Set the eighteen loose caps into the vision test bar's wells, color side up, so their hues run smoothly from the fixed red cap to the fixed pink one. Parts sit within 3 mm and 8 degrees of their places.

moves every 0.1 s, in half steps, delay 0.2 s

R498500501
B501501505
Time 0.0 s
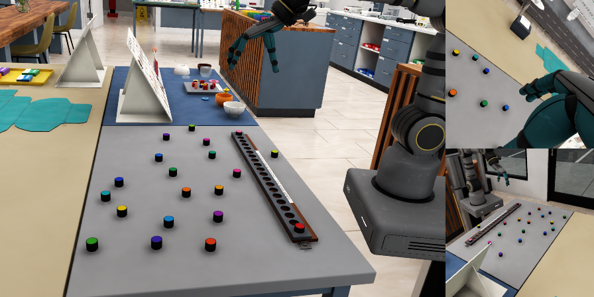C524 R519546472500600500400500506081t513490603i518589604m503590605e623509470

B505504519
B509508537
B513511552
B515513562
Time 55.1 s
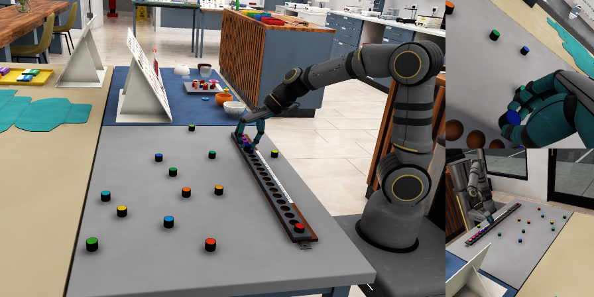C524 R527608507494599488400494502014t512527604i521555605m505554605e604535461

R507504505502498499500
hold
hold
hold
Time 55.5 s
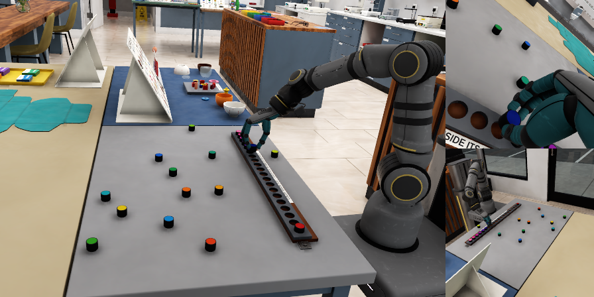C524 R529609509494599488400494501014t512527604i521555605m505554605e604535461

hold
hold
R497500500
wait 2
R497510500
R497520500
R497526500
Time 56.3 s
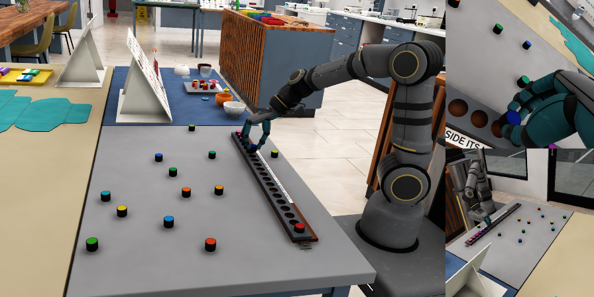C524 R529609509495599488400495501014t512527604i521555605m505554605e604535461

R498526501t500507498i499496499m500496498
R498520501t500502500i500499500m500499500
R498514501t500499500i500501500m500501500
Rt500499500i500502500m500502500
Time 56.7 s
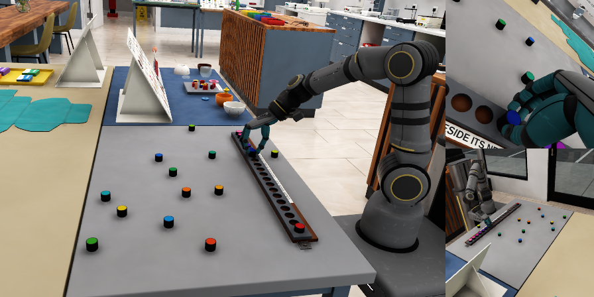C524 R529614509495599488400495501016t512526604i521555605m505554605e601535462

R499504498t500499500i500502500m500502500
Rt500498500i500503500m500503500
Rt500493500i500505500m500505500
Rt501491500i500503500
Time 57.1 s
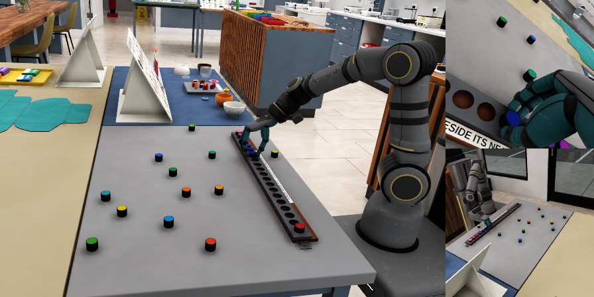C524 R529614509495599488400495501020t512525604i521558605m505557605e601536462

Rt501490500
R500500500t501491500
R498488501t500498500i499500500
R496476501t500501500
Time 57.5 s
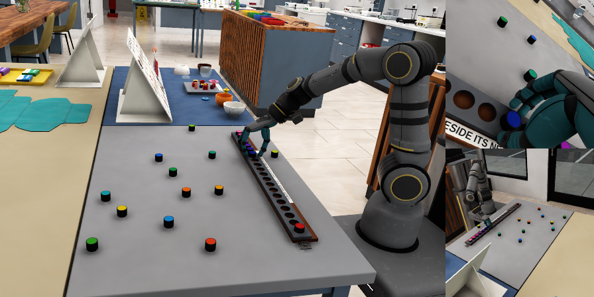C524 R529614509495599488400495501032t513515604i521561605m506560605e601536462

R486468499t500503500
R472466495
R449472488502502499500
R426480486503502497500
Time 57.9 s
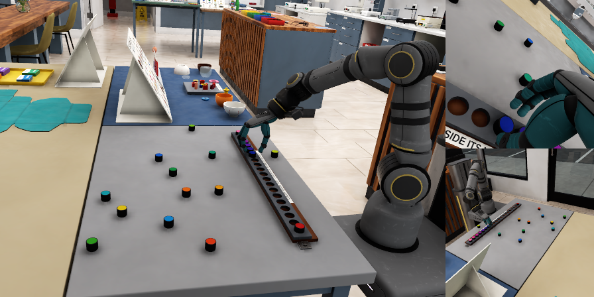C524 R527610509495599488400495501030t513518604i520561605m506560605e602535462

R404488481506502498500
R390496480506502498500
R381498476506502498500
R379500476506502498500
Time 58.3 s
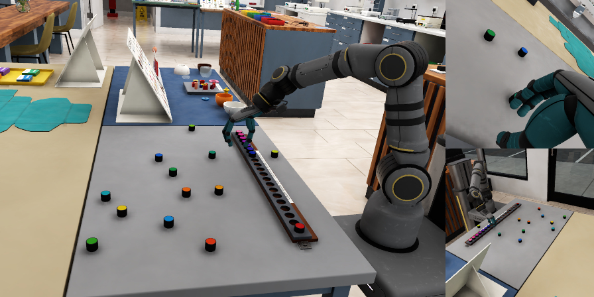C524 R510607506497600491400497502030t513518604i520561605m506560605e594537462

R379500476507502499500e414536491
R380502478507502499500
R380500478507502499500
R380500478507502499500
